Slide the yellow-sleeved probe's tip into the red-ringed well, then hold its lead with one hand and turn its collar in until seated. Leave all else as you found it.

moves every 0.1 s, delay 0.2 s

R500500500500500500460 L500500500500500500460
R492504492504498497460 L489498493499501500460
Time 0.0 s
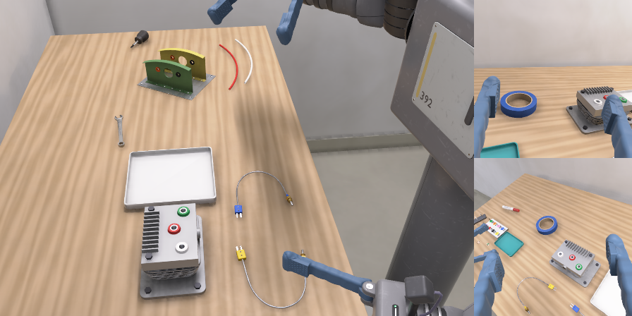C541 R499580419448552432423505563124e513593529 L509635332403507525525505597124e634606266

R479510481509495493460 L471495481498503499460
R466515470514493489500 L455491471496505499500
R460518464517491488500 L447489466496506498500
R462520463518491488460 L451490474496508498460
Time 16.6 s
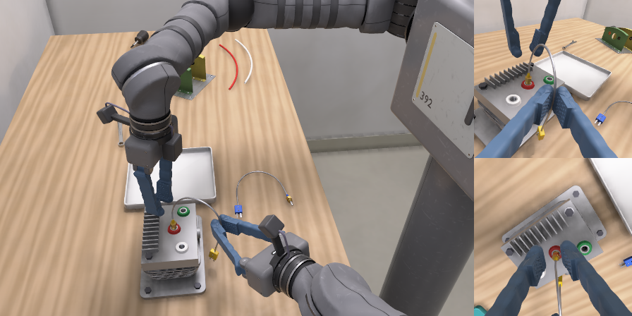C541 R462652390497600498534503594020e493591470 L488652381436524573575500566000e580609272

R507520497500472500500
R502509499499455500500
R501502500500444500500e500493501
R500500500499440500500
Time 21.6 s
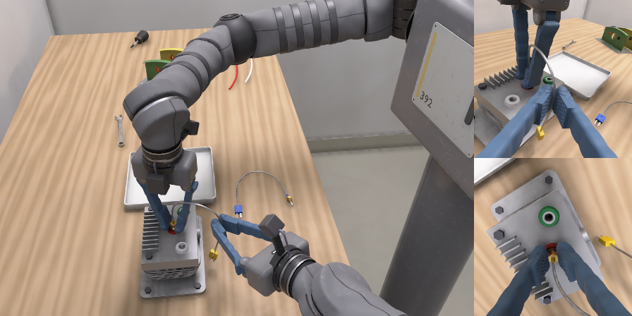C541 R467663388500600500597500476017e494607466 L488652381436524573575500566000e580609272

R500500500500488500500 L500500500
R500500500500467500500
R500500500500448500500
R500500501500436500500
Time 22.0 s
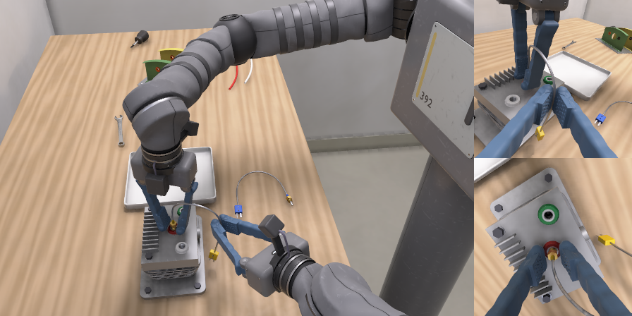C541 R467663388500600500598500478017e494607466 L488652381436524573575500566000e580609272

R500500501500432500500
R500500501500430500500
R500499500500430500500e499486502
R500500500500430500500
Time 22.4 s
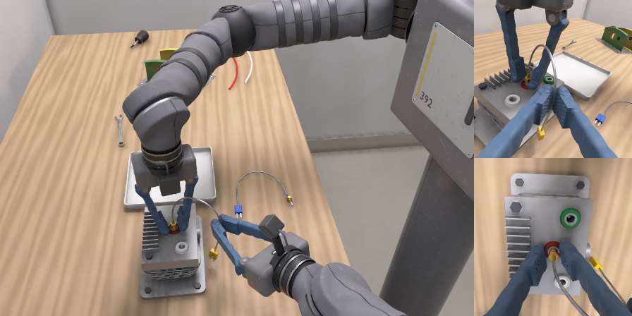C541 R467663388500600500592500540017e494602467 L488652381436524573575500566000e580609272

R500500500499430500500
R500500500499430500500
R499500500499430500500
R500500501500430500500
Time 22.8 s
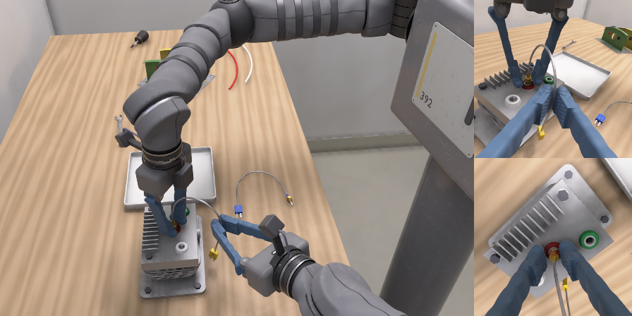C541 R467663388500600500536500593017e493598467 L488652381436524573575500566000e580609272

R500500500500430500500
R500500500500430500500
R500499500500430500500
R500500501500430500500
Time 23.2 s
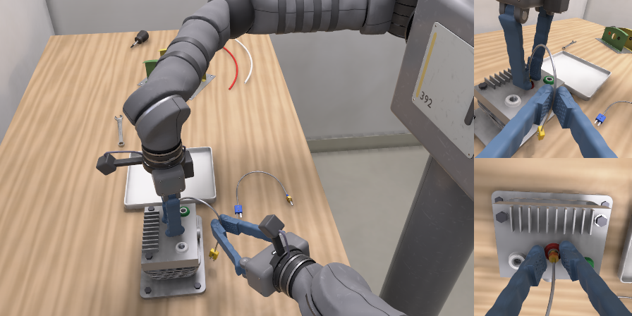C541 R467663388500600500460500592017e493593467 L488652381436524573575500566000e580609272

R500499501500442500500
R500500500500462500500
hold
hold
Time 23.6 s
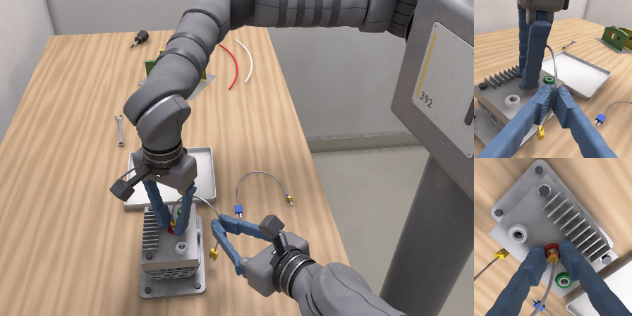C541 R467663388500600500408500538017e493588467 L488652381436524573575500566000e580609272

hold
hold
R500500500500500500482
hold
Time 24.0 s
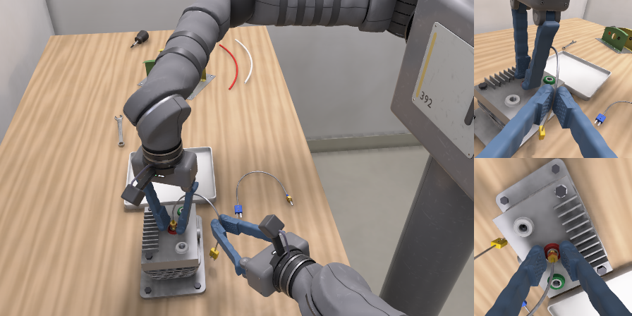C541 R467663388500600500403500523017e493587467 L488652381436524573575500566000e580609272

hold
hold
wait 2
R500500500500504500500
R500500500500522500500e500508501
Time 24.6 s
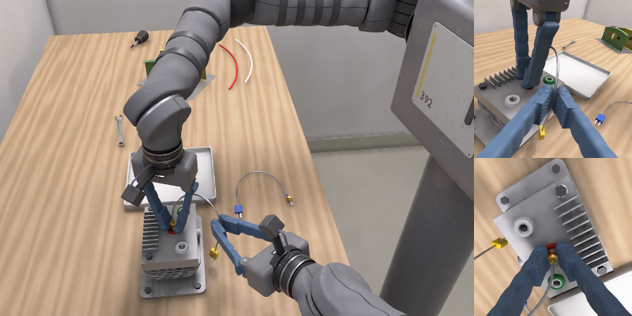C541 R467663388500600500403500523009e493587467 L488652381436524573575500566000e580609272

R500500500500543500500
R500500500500560500500
R500500500500567500500
R500500500500569500500
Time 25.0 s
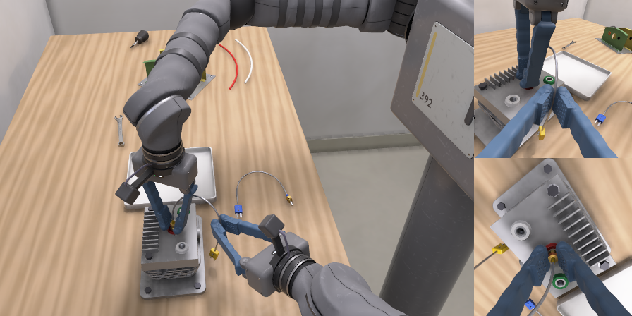C541 R467663388500600500409500541009e493589467 L488652381436524573575500566000e580609272

R500500500500570500500
R500500500499570500500
R500500500500570500500
R500500499500570500500
